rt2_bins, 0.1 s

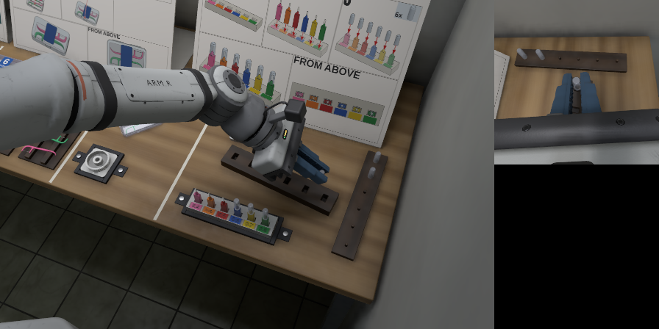R 316 -564 100, -26 -69 -67, -94 35 -1, 9. Base. Camera -64 -426 741, 54 -2 -84, -10 -99 -3

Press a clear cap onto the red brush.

0 128 147 128 130 128 125 255 128 128 128
